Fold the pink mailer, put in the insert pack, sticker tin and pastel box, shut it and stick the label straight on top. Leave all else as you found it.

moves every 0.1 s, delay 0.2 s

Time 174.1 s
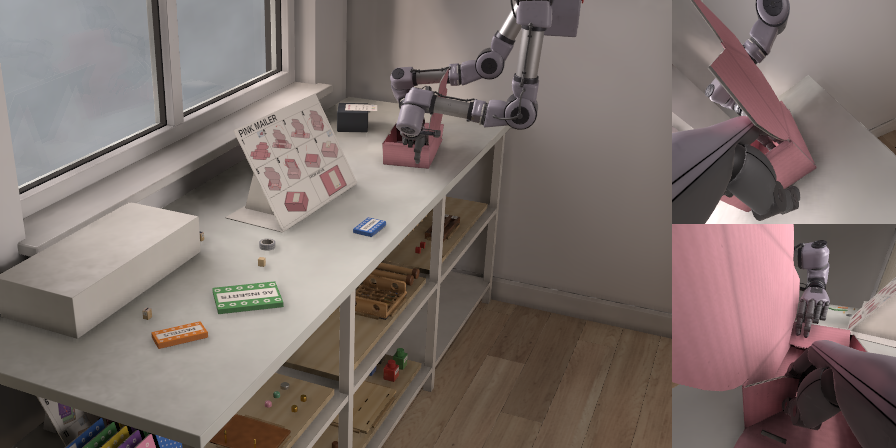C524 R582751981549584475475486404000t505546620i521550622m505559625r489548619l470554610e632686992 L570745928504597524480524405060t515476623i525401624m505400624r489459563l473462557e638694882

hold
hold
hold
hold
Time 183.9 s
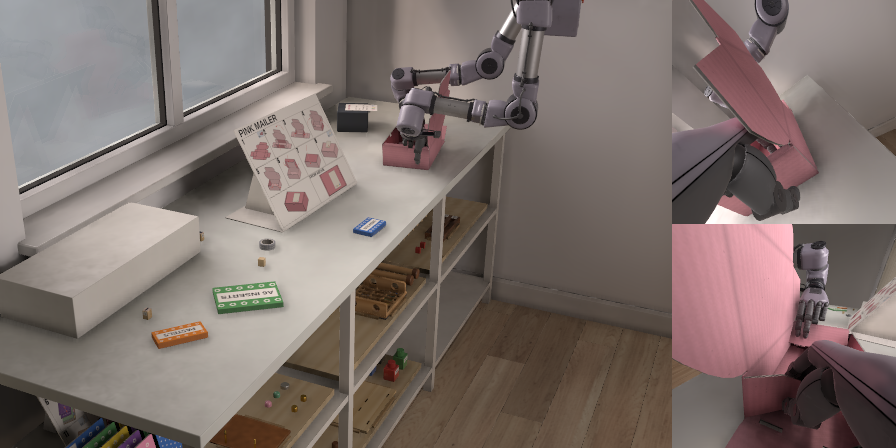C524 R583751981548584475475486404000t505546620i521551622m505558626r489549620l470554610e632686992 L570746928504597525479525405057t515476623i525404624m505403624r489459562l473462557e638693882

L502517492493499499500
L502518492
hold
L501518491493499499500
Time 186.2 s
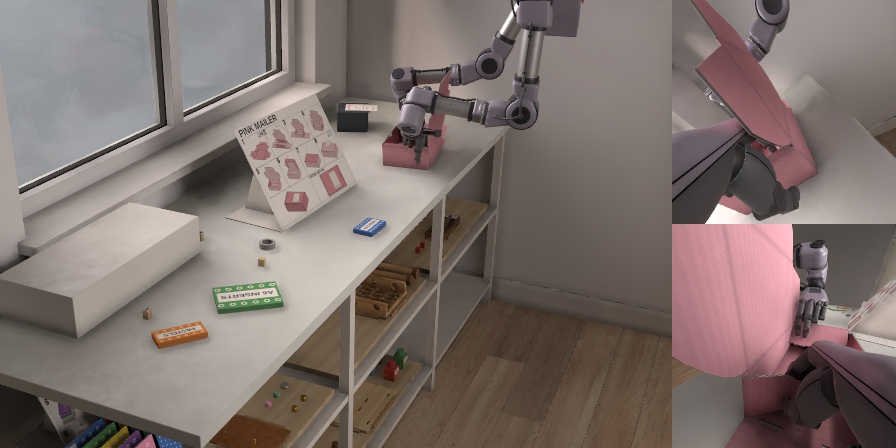C524 R582751981548584475475486404000t505546620i521551622m505558626r489548619l470554610e632686992 L570745927504597523481524405058t515476623i525404624m505402624r489459562l473462557e638694882

L501514494
L501516494
L501517494
L501517493494500499500
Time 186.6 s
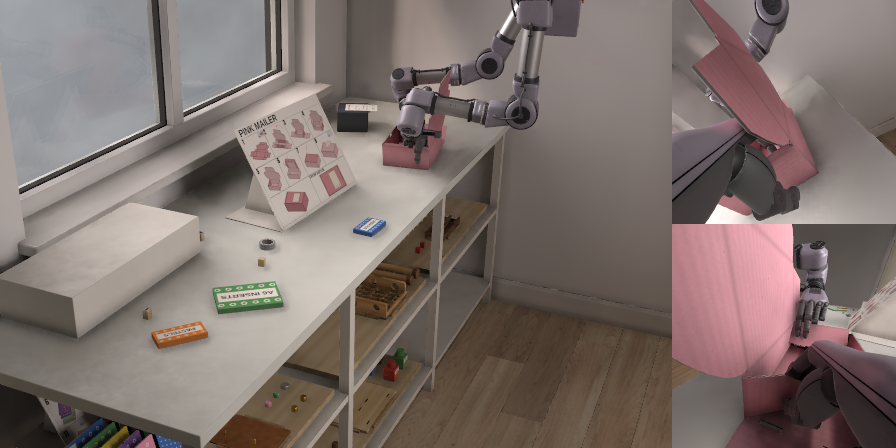C524 R582751981548584475475486404000t505545620i521551622m505558626r489548620l470554610e632686992 L570746928503597525480525405057t515476623i525404624m505403624r489459562l473462557e638693882

Rt509523488i498477485m500494497
L501518492
L501518492493499499500
L501518491
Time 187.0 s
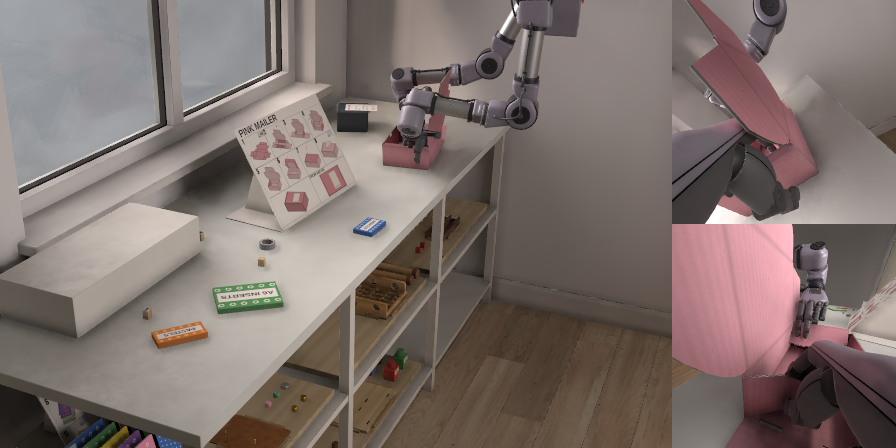C524 R582751981548584475475486404000t504546620i521551622m505558626r489549620l470554610e632686992 L570746928503597525479525406058t515476623i525404624m505403624r489459562l473462557e638693882

L502518492492499498500
L502517493
hold
L502517493492499498500
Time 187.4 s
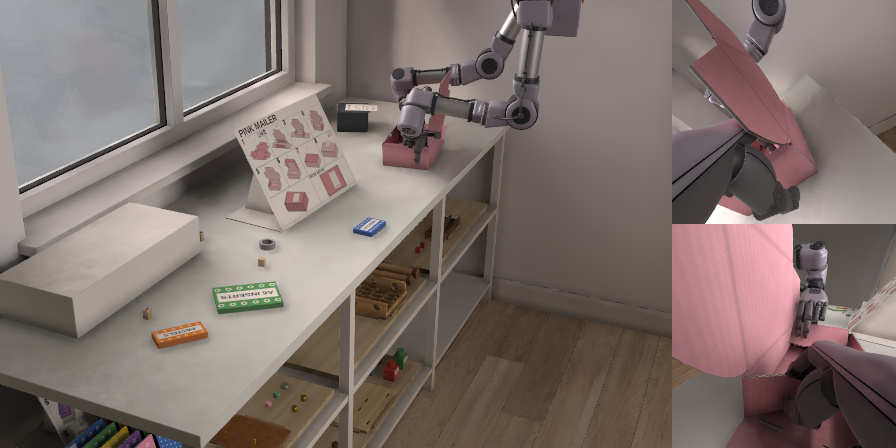C524 R582751981548584475475486404000t504546620i521551622m505558626r489549620l470554610e632686992 L570746928502597524479524405058t515476623i525403624m505402624r489459562l473462557e638694882

L502516494
hold
L502515494
hold
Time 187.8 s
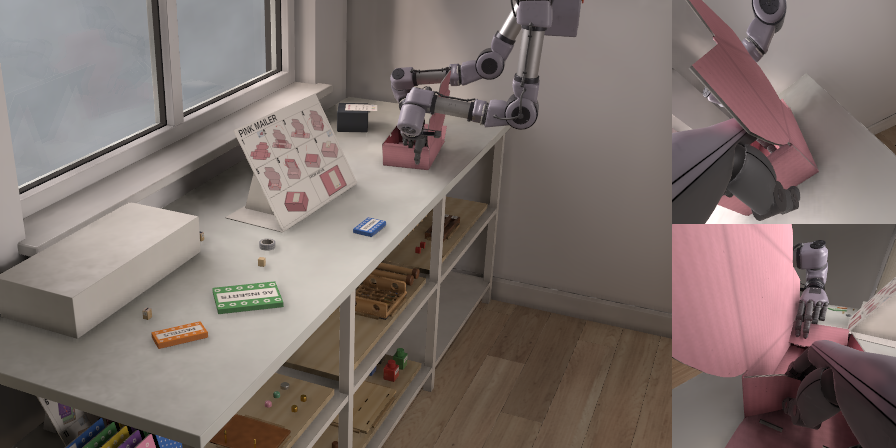C524 R582751981548584475475486404000t504546620i521551622m505558626r489549620l470554610e632686992 L570746928503597523479523405058t515476623i525404624m505402624r489459562l473462557e638694883

L502513493494499499500
L501510493495499499500r500500501
L501507493496499498500
L501505492
L501505493496500500500
hold
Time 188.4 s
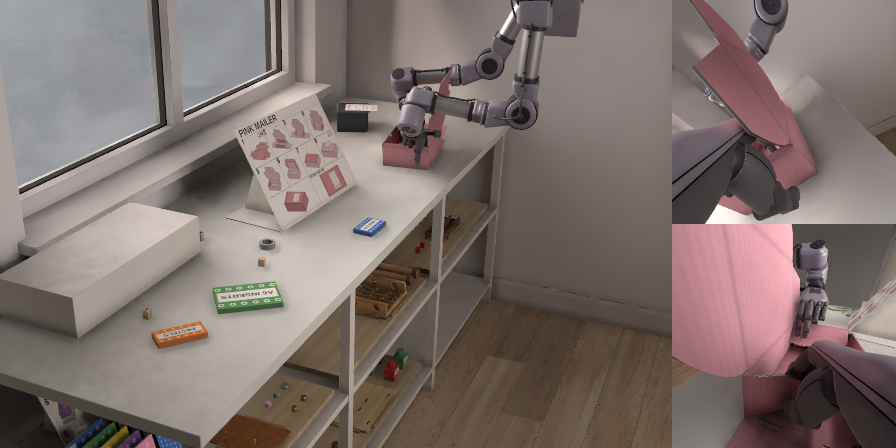C524 R582751981548584475475486404000t504546620i521551623m505559626r489549620l470554610e632686992 L570745928504597524480524405058t515476623i525404624m505403624r489459563l473462557e638694882

L501506493497500500500
hold
hold
hold
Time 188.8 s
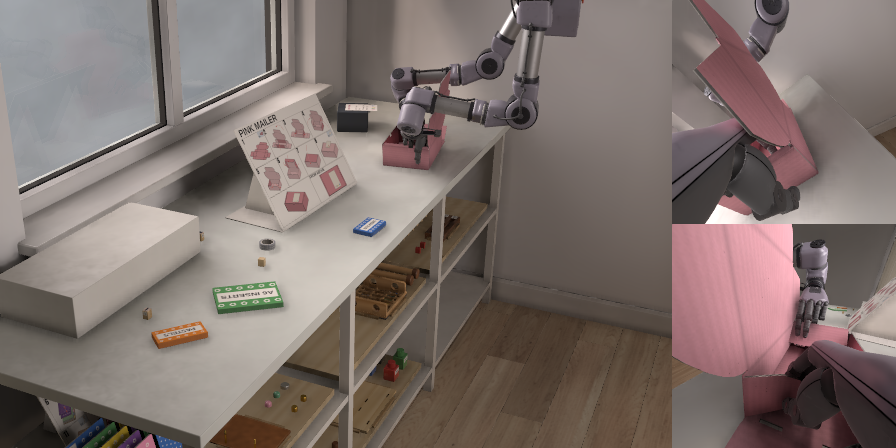C524 R582751981548584475475486404000t504546620i521551623m505559626r489549620l470554610e632686992 L570745928504597523480524405057t515476623i525404624m505403624r489459563l473462557e638694882

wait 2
L501509493
L501512494
L501514494
L501516494
L501517494
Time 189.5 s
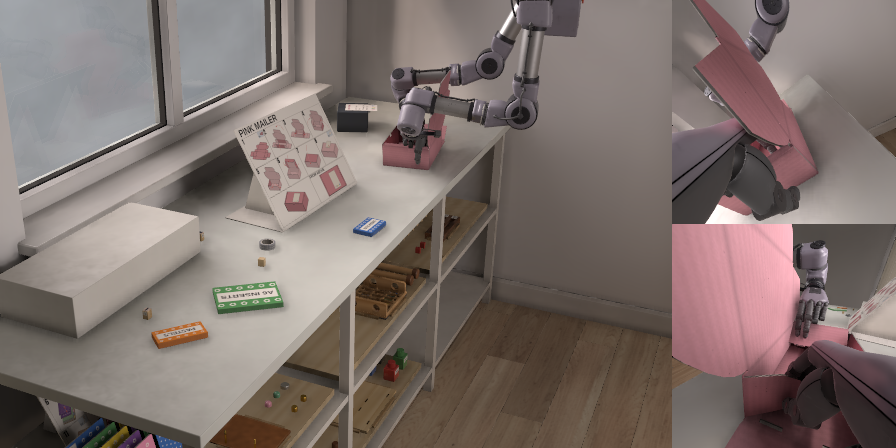C524 R583751981548584475475486404000t504546620i521551622m505559626r489549620l470554610e632686992 L570746928504597524480524405057t515476623i525404624m505403624r489459563l473462557e638693882

L501517493
L502517492493499499500
L501517492
L501518492
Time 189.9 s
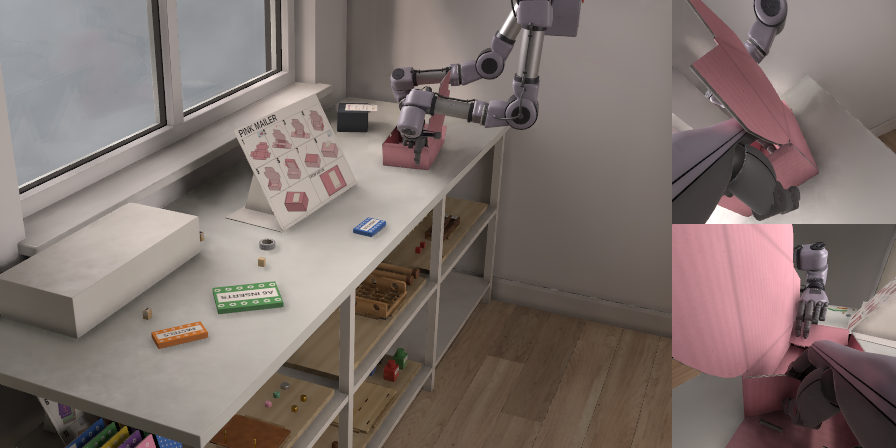C524 R583751981548584475475486404000t504546620i521551622m505559626r489549620l470554610e632686992 L570746928503597526479526406057t515476623i525404624m505403624r489459563l473462557e638693881

L501518492493499498500
hold
L502517493492499498500r500500499
hold
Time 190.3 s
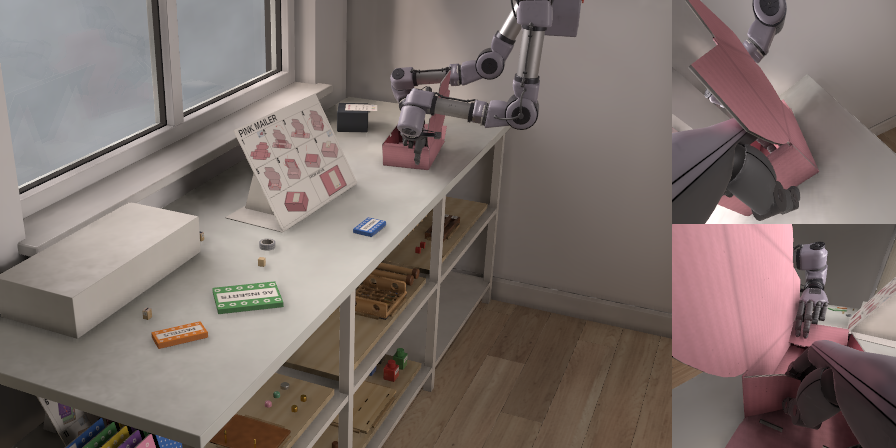C524 R582751981548584475475486404000t504546620i521551622m505559626r489549620l470554610e632686992 L570746928502597525479525405058t515476623i525404624m505403624r489459563l473462557e638693882

L502516493492499498500
L502516493
L502516494r500501500
L502515494
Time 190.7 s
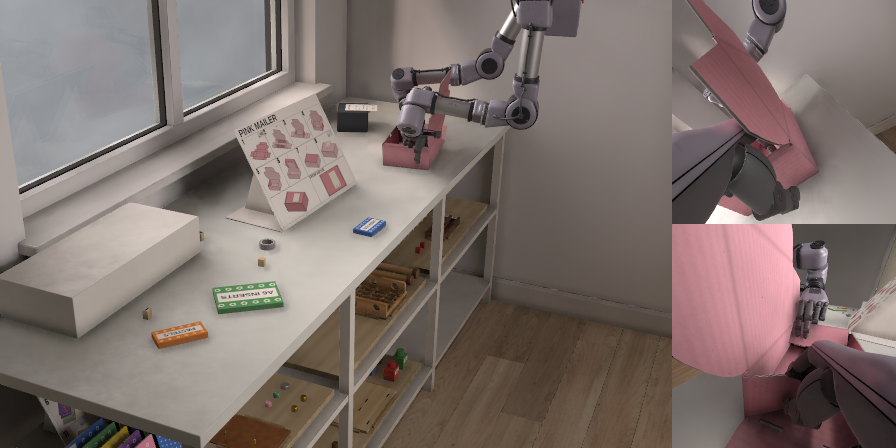C524 R582751981548584475475486404000t504546620i521551622m505559626r489549620l470554610e632686992 L570746928503597523479523405058t515476623i525404624m505403624r489459562l473462557e638694882

L502515493493499499500
L502512493494499499500
L501510493495499498500
L501507492496499498500
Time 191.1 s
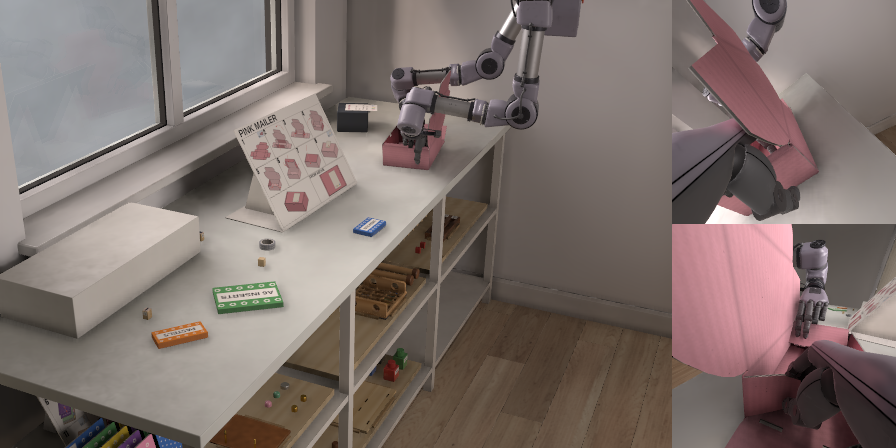C524 R582751981548584475475486404000t504546620i521551622m505559626r489549620l470554610e632686992 L570746928503597523479523405058t515476623i525404624m505403624r489459563l473462557e638694883

L501505492497500499500
hold
hold
hold
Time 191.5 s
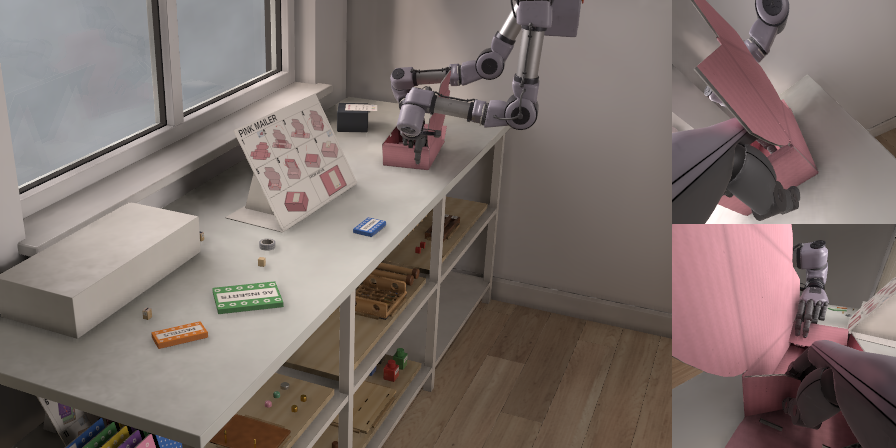C524 R582751981548584475475486404000t504546620i521551622m505559626r489549620l470554610e632686992 L570745927504597523480524405057t515476623i525404624m505403624r489460563l473462557e638694882

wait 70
Rt510523489m500494498r500501500
hold
hold
hold
hold
hold
hold
hold
hold
hold
hold
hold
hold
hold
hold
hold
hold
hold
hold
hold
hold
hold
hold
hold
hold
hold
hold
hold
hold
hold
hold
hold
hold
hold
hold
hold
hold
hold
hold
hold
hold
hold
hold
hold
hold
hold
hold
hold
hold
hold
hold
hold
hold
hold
Rt509523488m500493497r500502501
hold
hold
hold
hold
hold
hold
hold
hold
hold
hold
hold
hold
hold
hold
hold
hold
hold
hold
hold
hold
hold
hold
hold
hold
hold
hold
L500505496498500500500
L499505498499501500500
L498505500500501499500
L497505502500501499500
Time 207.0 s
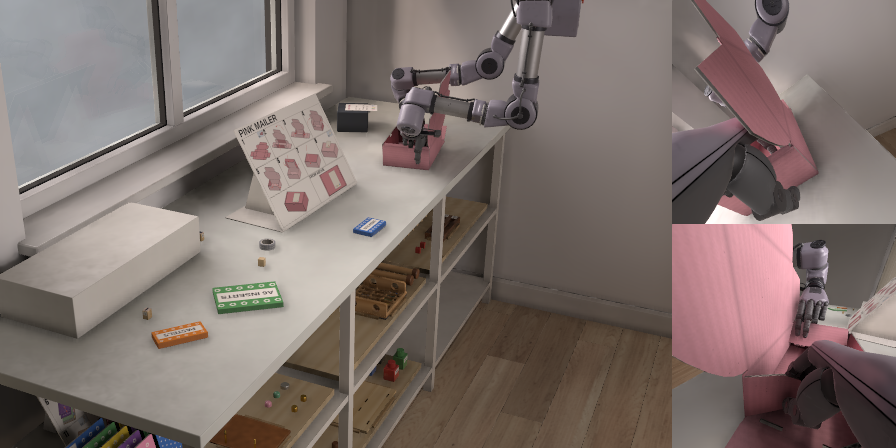C524 R582751981548584475475486404000t504546620i521551622m505559626r489549619l470554610e632686992 L570745928505597524480524405056t515476623i525405624m505404625r489460562l473462557e637694882

L496504503501501500500
L495504504501501500500
L495503504501501499500
L496502505501501499500
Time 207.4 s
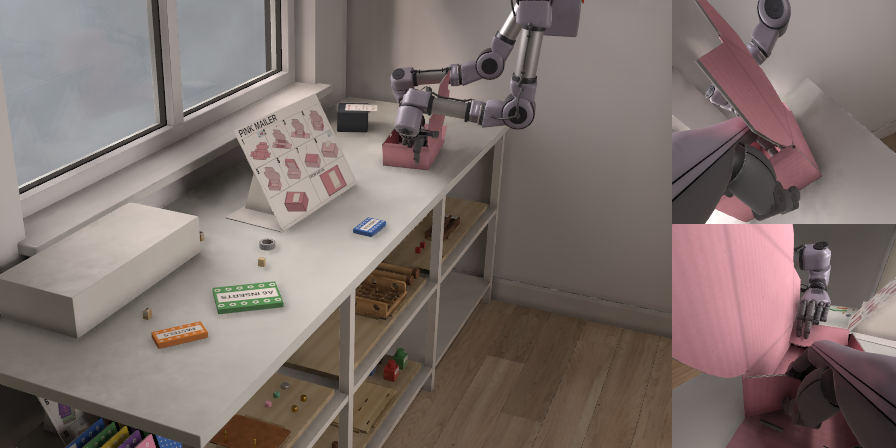C524 R583751980548584475475486404000t504546620i521551622m505559626r489549619l470554610e632686992 L569745930506596527478528407051t515476623i524410625m505409625r489460562l473462557e635693883

L497502505502501499500
L497502505502501499500t500498500i500506500m500503500
L496502505502501499500m500503500
Rt513524489i498475485m500491497r500498499l500498500 L496501506502501499500m500503500
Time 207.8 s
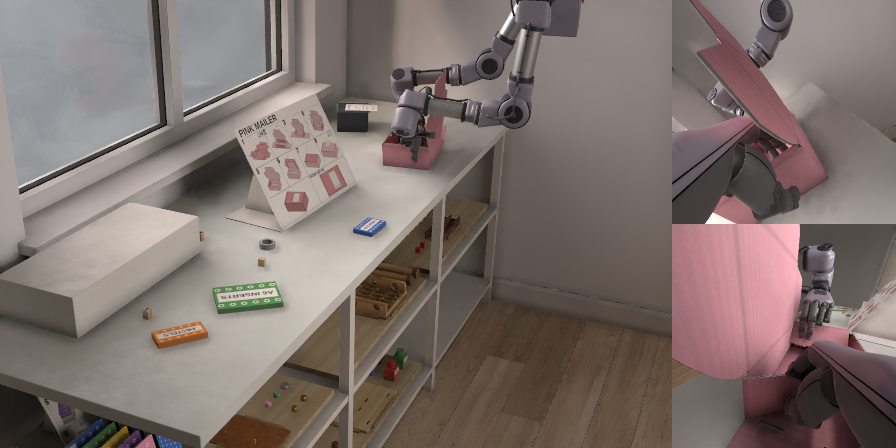C524 R583751981548584475475486404000t504546620i521550622m505559626r489550620l470554610e632686992 L568745932508595530476531408048t515475623i524413625m505412625r489460562l473462557e632693884

L497501506503501499500t500498500i500505500m500503500
L497501506503501499500t500498500
L497501505503501499500t500498500i500504500m500502500l500499499
L497501506502501500500t500498500i500504500m500502500r500499500
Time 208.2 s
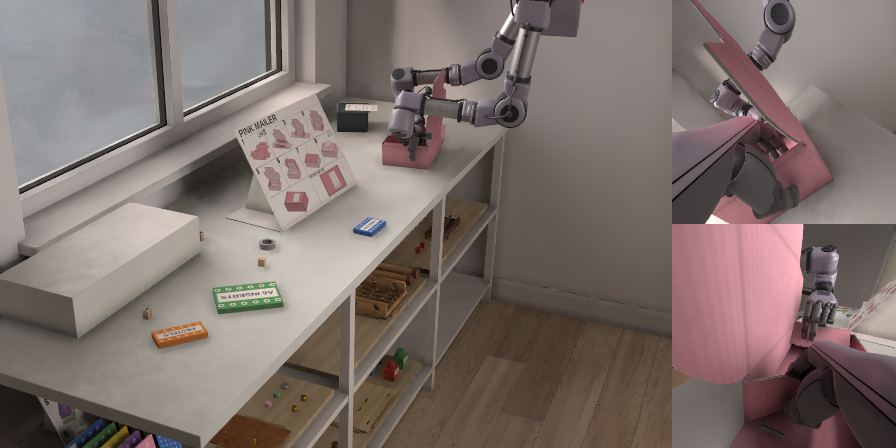C524 R583751981549584475475486404000t504546621i521549622m505558627r489548619l471553610e632686992 L567745935510594534475535410042t515473623i524417625m505416625r489460562l473462557e630693885

L498502504497501501500t500497500m500502500
Rt513526487i498478485 L499503502493501502500t500496500m500502500r500500501
L500504500491500502500t500496499i500504500l500500501
L500505499491500502500m500502500
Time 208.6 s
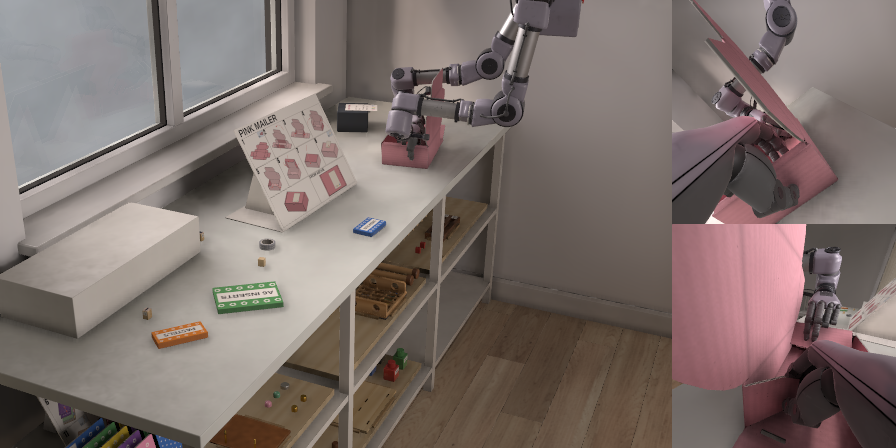C524 R583751981548584475475486404000t504545621i521548622m505558627r489548619l471553609e632686992 L566745937509594533474534410039t515473624i524419625m505418625r488459561l473461556e629693888

L500508498492500502500i500505500
L500510497494500502500
L500513497495500501500
L500515496495500501500
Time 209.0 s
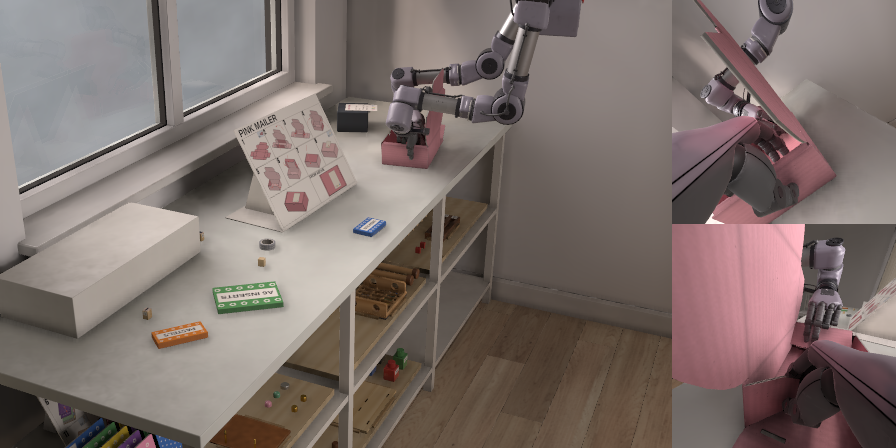C524 R583751981548584475475486404000t504546621i521548622m505558627r489548619l471553609e632686992 L565746937507597524472525407040t516471623i524417625m505416625r489459562l473461557e630692892

L500515495494500500500
L501515494494499500500
hold
L500515493
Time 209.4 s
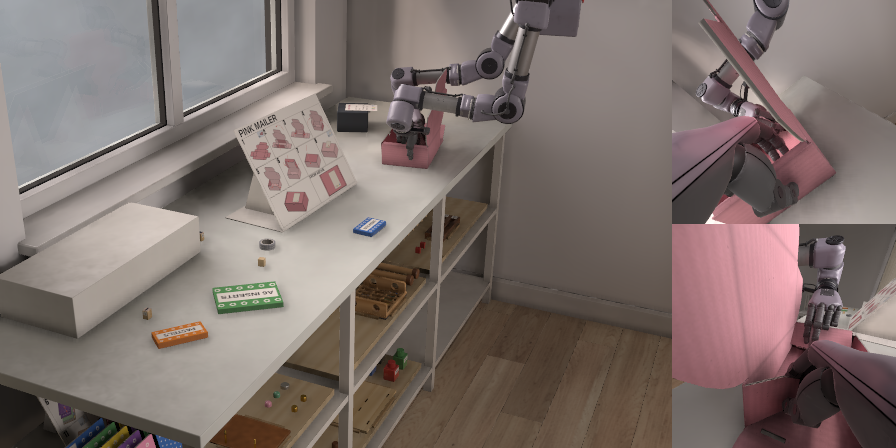C524 R583751981548584475475486404000t504546621i521548622m505558627r489548619l471553609e632686992 L565746937505597522472522407041t516471623i524416625m505414625r488459560l473461557e631692893

hold
L500514492495499499500
hold
L500514492
hold
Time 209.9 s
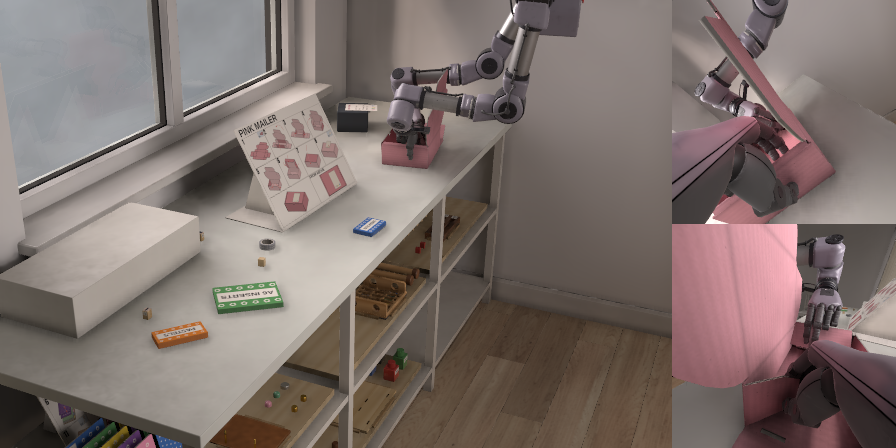C524 R583751981548584475475486404000t504546621i521549622m505558627r489548619l471553609e632686992 L565746937504598521472521406042t516470623i524414625m505413625r488458560l473461557e631692893

L500513492
L500511491
L500508491497500498500
L500506491498500498500
L500504491499499498500
hold
L500504493
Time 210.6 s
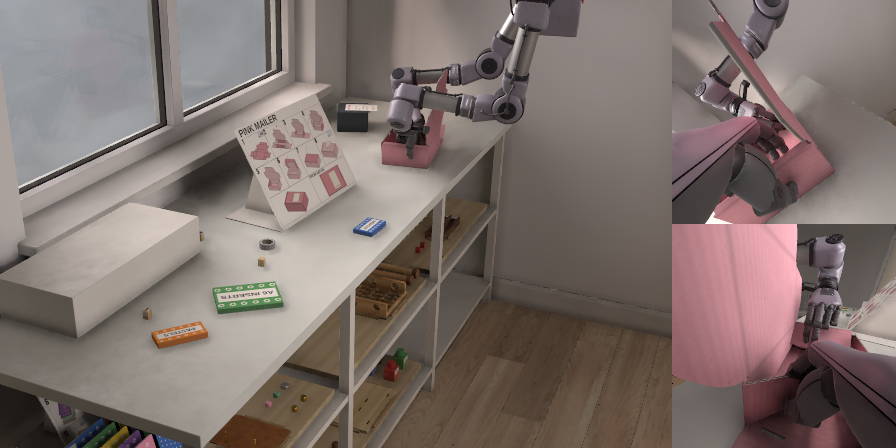C524 R582751981548584475475486404000t504546621i521549622m505558627r489548619l471553609e632686992 L565746936505598521472522407041t515470623i524414625m505413626r488459562l473461557e630692892

hold
hold
Rt510519492i499482490m500493497 L500504496499500500500
R502501501t503507498i499494497m500498499 L500504497501500499500
R502500501t500499500i500501500m500501500 L500504498502500499500
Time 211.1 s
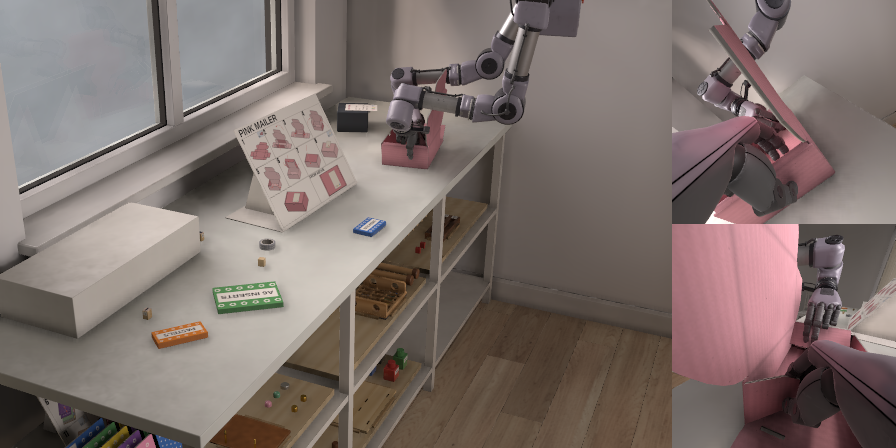C524 R582751981548584475475486404000t504546621i521549622m505558627r489548619l471553609e632686992 L565746936506597522472522407041t515470623i524414625m505414626r489459562l473461557e630692891

Rt501500500i500500499m500499500 L500503498502500499500m500505499
R502499500t501500500m500500499r500501500l500501500 L500503499502500499500t500498500
Ri500498500 L500503500502499499500i499506500
R501499500t501499500i500501500m500502500r500503500l499503500 L500502501502499499500m500502500
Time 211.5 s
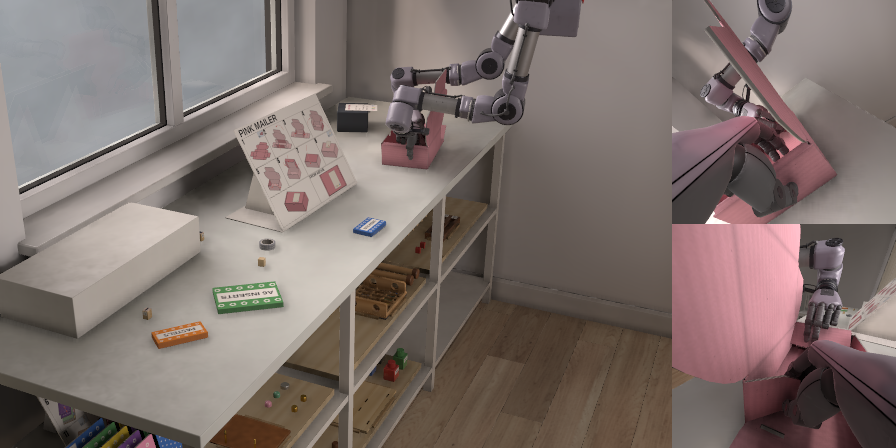C524 R583751981548584475475486404000t503544621i521552623m505560627r489548619l471553609e632686992 L565746936507596525473526408040t515471623i524417625m505416625r489459562l473461557e629693890

Rm500502500 L500502501502500499500t501496499
R500498501t502494500i500505500m500505500r499506501l499506500 L500502502503500499500
R500498501500500501500t506494501m500500499l499503500 L500502502503500499500
R501497502500501505500t506492501i501507501m500502499r499509502l499506500 L500501503503500498500
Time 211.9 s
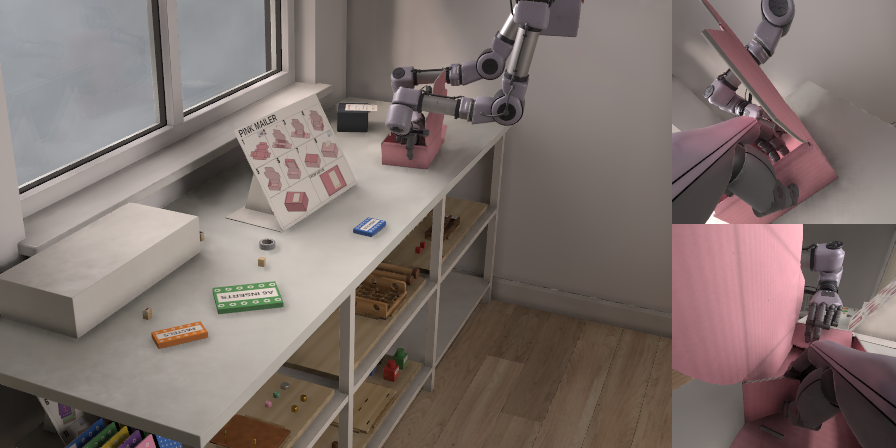C524 R583750981549584475475486404004t505540621i521555623m505564627r489553619l470558609e633687992 L565745937508595529473530408040t515473623i524419626m505417625r489459562l473461557e629693889

R501497504500502508500t506494502i501506502m500500499r499508502l499505500 L501501503503500498500t500494499m500502500
R501496506499503510500t505492502i501509502m500503500r499510501l499507500 L501501503503500499500
R501496506499503511500t504495502m500501500r500506501 L500501502503499499500t500496500i500502500
R501496505500503511500t503494501i501507501m500504500r499506500l499506500 L500501502503499499500t500499500i500501500m500500499
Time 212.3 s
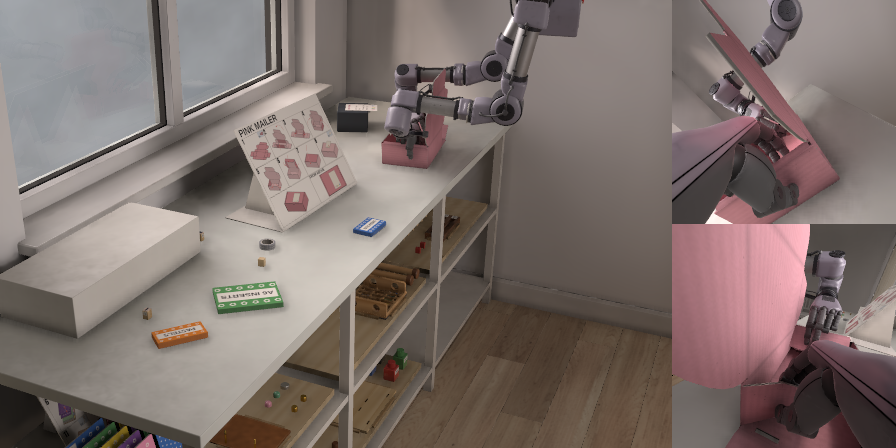C524 R583749982539588474475483405016t512532623i522563625m505564626r488562621l468564609e638689993 L565745938510594532474534410039t515472623i524419626m505418625r489459562l473461557e628693888

R501496505500503511500t502498500i500502500m500501499r500501500l500501500 L500500502503500499500t500501500i500499500m500499500
R500496506499503511500t501496500i500504500m500504500r500503500l499503500
R501496506499503511500t501499500i500501500m500501500r500501500l500501500 Lt500503501m500501501r500501504l500501503
R501497506499503511500t500496500i500504500m500504500r500504500l499504500 L500502500496500501500t500503501m500505501
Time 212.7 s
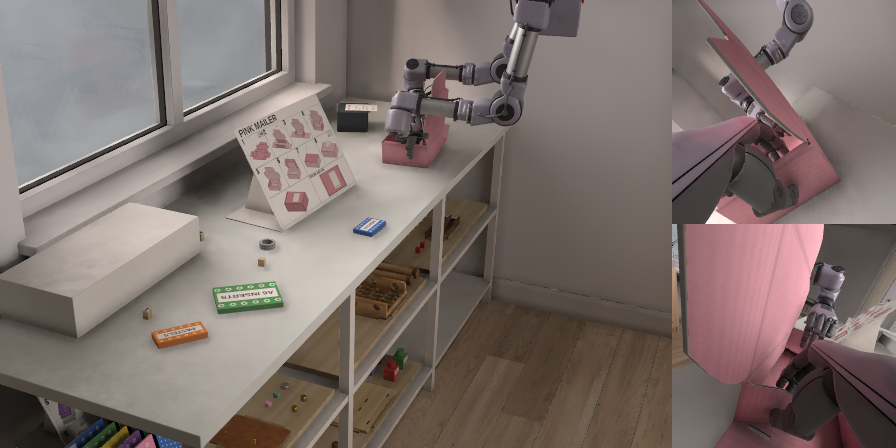C524 R582747984524593472474479406026t515526624i522569625m505567625r487567621l468568610e647691994 L565745939510593536474537411041t515474624i524418626m505417625r489459563l473461557e627692887

R501497505499503511500t500498500i500502500m500502500r500502500l500502500 L500504499492500502500t500501500m500501500
R500496506499503511500t500495500i500505500m500505500r500505500l499505500 L500506500490500503500t501494499i500504500m500503499r500499500l500500499
R500496507499503510500t500499500i500502500m500502500r500502500l500502500 L500507499491500503500r500499499l500500498
R501495508499503510500t500496500i500504500m500504500r500504500l499504500 L500509499493500502500
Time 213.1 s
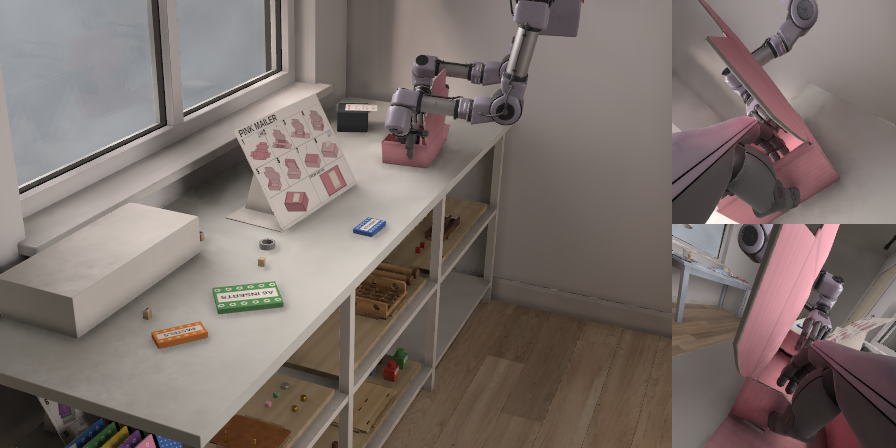C524 R582745987508595470473473407034t515523624i523573625m505571625r487571621l467572610e655692997 L565745939508596528473529408042t515474624i524417626m505417625r489460564l473462559e629692891

R501495508498503510500t500498500i500502500m500501500r500501500l500501500 L500511497494500501500t500498499
R500492511495502509500t500495500i500505500m500504500r500504500l499504500 L500513496494499500500
R498490516493502508500t500498500i500502500m500501500r500502500l500501500 L500515496494499500500
R498486522490501506500t500496500i500504500m500504500r500504500l499504500 L500515495l500500499
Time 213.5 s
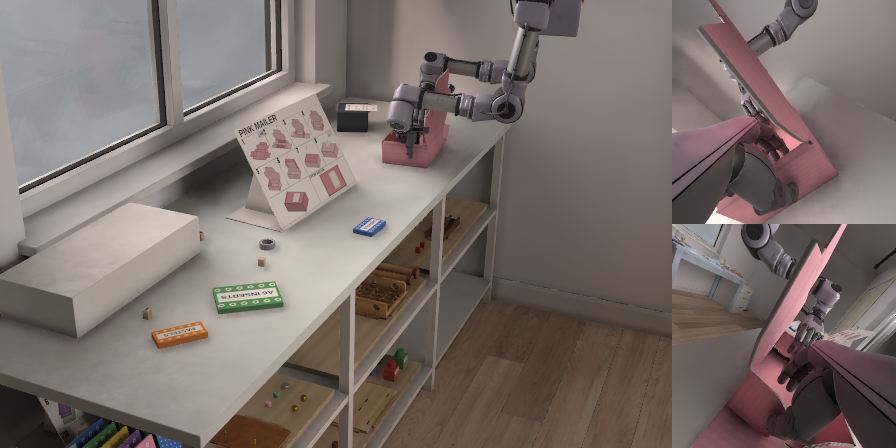C524 R581742991492594466474465410043t515518624i523578625m505575625r487575621l466576610e662692999 L565746939505597523473524407040t516471623i524416625m505415625r488459561l473462558e630692893

R498484525487500504500t500498500i500501500m500502500r500502500l500502500 L500516494495500499500r500501502
R497481527486500504500t500495500i500504500m500505500r500505500l499505500
R497482526487500504500t500493500i501507500m500507500r499507500l499506500 L500515493495499499500
R498488516491500503500t500491500i501510500m500509500r499509500l498509500
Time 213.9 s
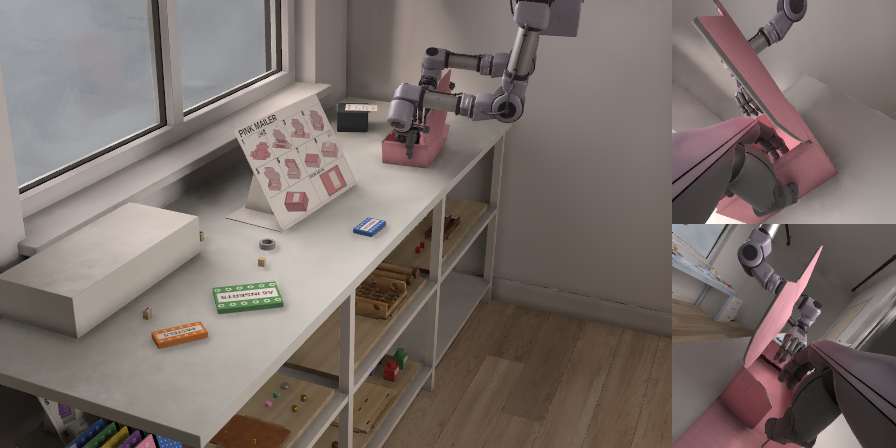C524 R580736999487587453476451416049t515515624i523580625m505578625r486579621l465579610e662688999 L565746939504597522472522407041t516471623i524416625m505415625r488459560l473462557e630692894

Rt500490500i501511500m500510500r499510500l498509499 L500515492495499498500
R500500498t500489500i501510500m500511500r499511500l498508498 L500514491
Rt500489500i501510500m500511500r499511500l498508497 L500514491495499498500
Rt500492500 L500514491
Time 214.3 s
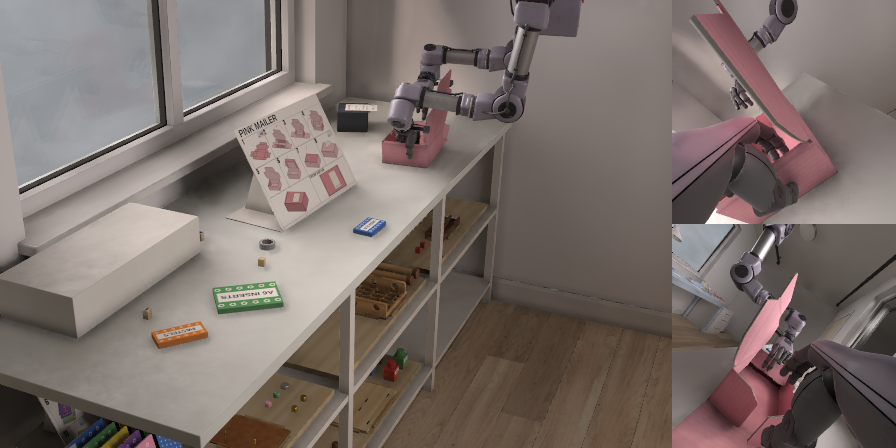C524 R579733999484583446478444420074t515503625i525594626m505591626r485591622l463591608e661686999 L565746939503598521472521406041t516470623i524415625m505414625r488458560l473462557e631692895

Ri500502500 L500513491
Ri500499500 L500511491
L500508491497500497500
L501506493499500497500
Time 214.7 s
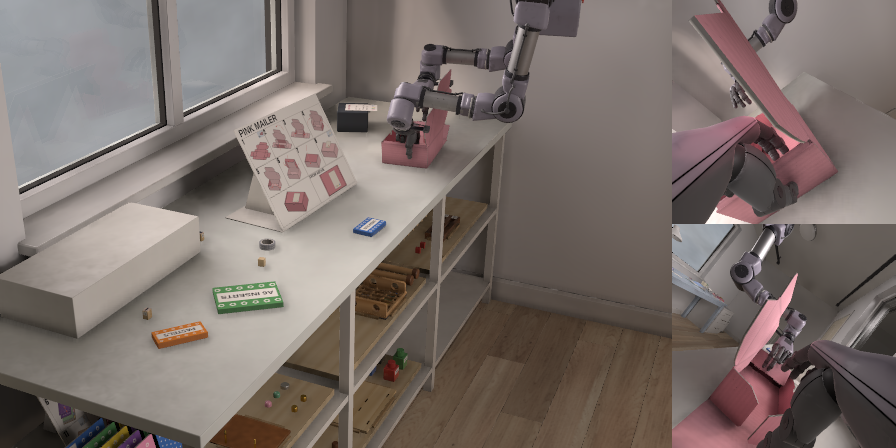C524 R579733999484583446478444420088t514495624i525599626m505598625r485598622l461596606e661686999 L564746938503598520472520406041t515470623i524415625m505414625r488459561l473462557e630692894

L501504493
L502504495499499498500
L502504497
Lt501497500i500504500
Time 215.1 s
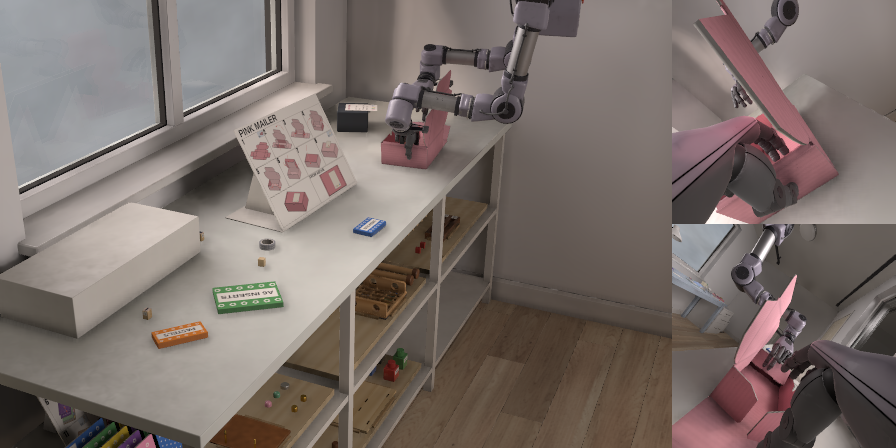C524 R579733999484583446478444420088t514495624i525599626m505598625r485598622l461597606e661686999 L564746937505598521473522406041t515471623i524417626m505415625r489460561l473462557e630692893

hold
R501503497501501499500
R503512486506501497500
R505522474512502494500m500501500
R506527467515503493500 Lt501497499
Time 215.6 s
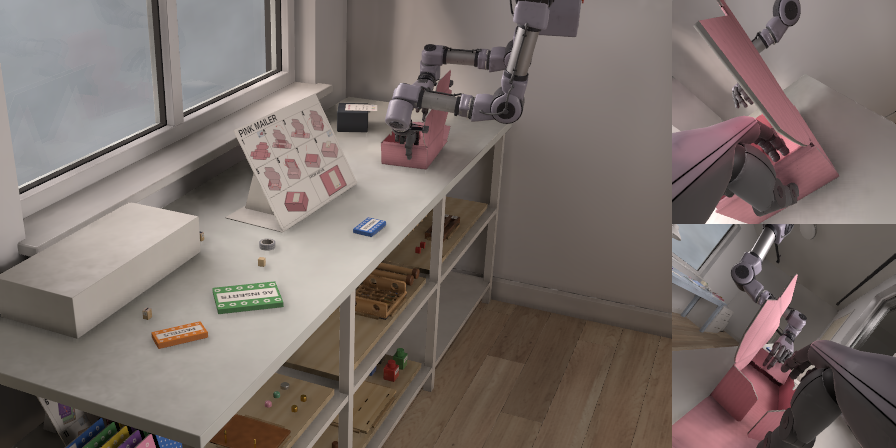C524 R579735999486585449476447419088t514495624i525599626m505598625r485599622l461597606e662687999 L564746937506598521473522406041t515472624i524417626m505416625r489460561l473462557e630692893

R506527468516503493500
R504524475516502494500
R503520482516501494500
R501516489517501494500
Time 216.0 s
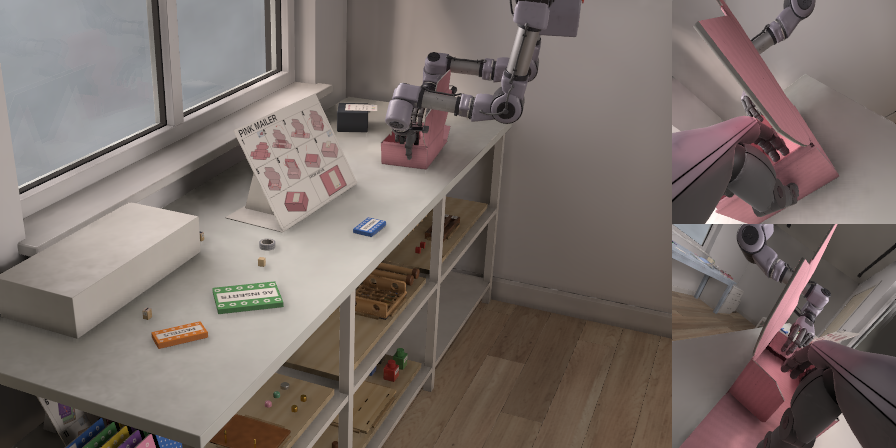C524 R582746991493595469469468411089t514495624i525599626m505599625r485599622l461597606e664692999 L564746937506598521473522406041t515472623i524417626m505416625r489460561l473462557e629692893

R501514494516500494500
R500512498514500495500
R500512499512500496500
R501512498508500497500 L502504498500501499500
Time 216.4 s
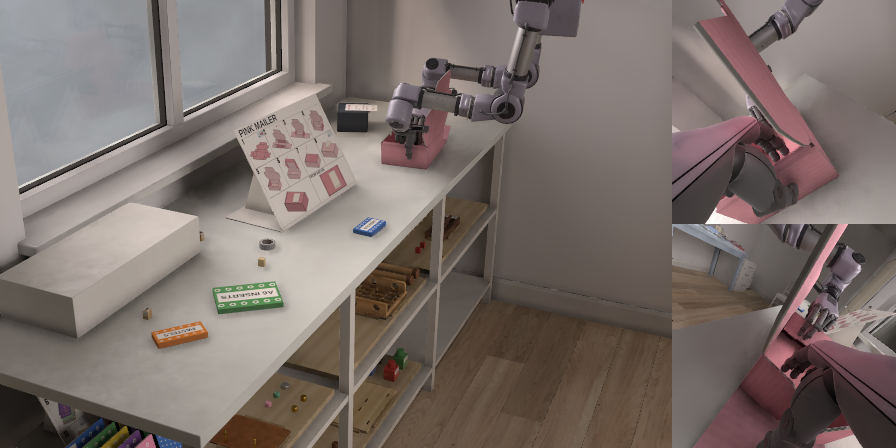C524 R582752989500599490467490406089t514495624i525599626m505599625r485599622l461597606e660693989 L564746937506598521473522406041t515472623i524417626m505416625r489460561l473462557e630692893

R501512498505500498500 L502503499501501499500
R502511500 L502502500501501499500
Rt500501500 L502501501501501499500
R503511501 L502500502502501499500t501496499m500503499
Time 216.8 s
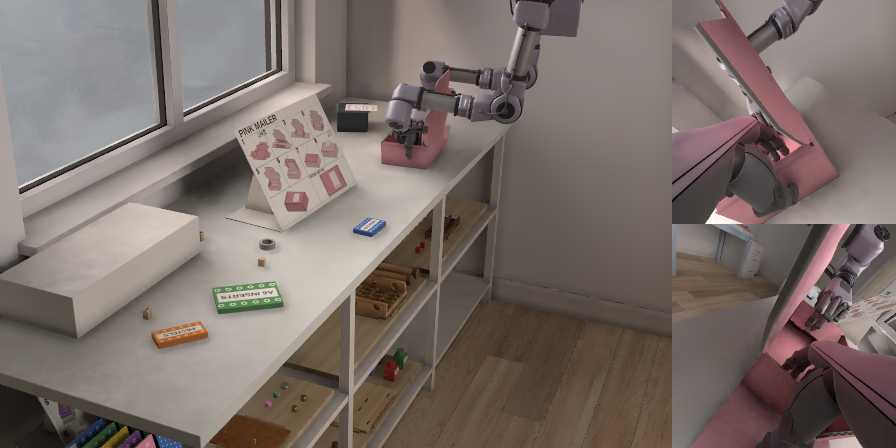C524 R582754988502600498466499406090t515493624i525599626m505599624r485599622l461597606e659693984 L564746937506597523472523407041t515472623i524417626m505417625r489460562l473462557e629692892

R503511501500500499500m500500502 L502500502502501499500m500502500
Rt499502501 L502499502502501499500t501494499
Rt499503501m500501503 L502499503502501499500t501492498m500502500
L502498504503502499500t501491498i500503500
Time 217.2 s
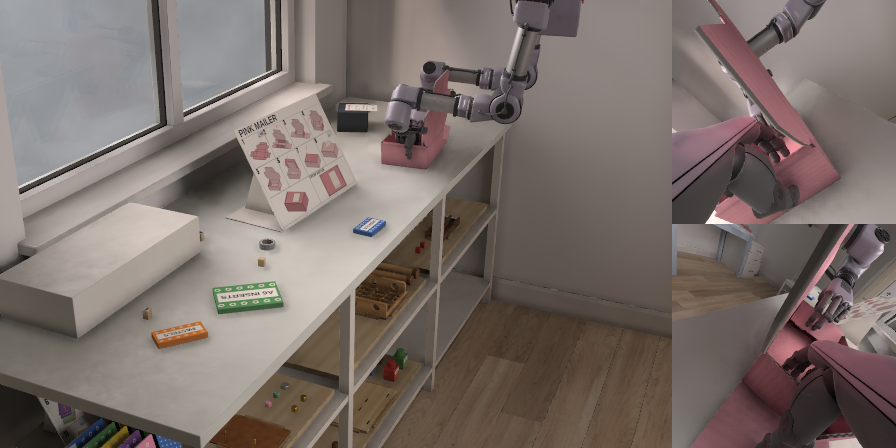C524 R582754988502600498467498406091t516493624i525599626m505598624r485599622l461597606e659693984 L564745937507597525471526408041t515474624i524419626m505418625r489460563l473462557e628692892

R503511501 L501498505503502499500t502488497m500504499r500500499
Rt498503501 L501497505503501499500t501489498i500504499m500504499l500499499
Rt498504501 L502497505503501498500t501487497i500504499
Rt498505500m500503502 L502497506503501499500t501485497m500502500r500499499
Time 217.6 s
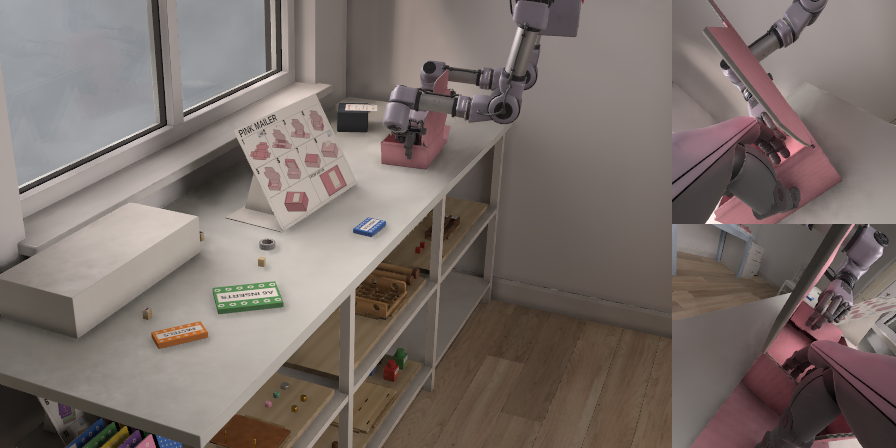C524 R582754988501600497467498406090t516493624i525599626m505598625r485599622l461597606e659693985 L564745938509596527470529409040t515477624i523422625m505422624r489460562l473462556e627692891

L501496506503501499500i500502500m500502500l500500499
L501496507504501499500t501489498i500501500m500501500r500500501l500501500
Rt498506501m500503503 L501496507504501499500t500498499i500499500m500499500r500501503l500501502
Rm500503503 Lt500505500i500498501m500498501r500501504l500501504
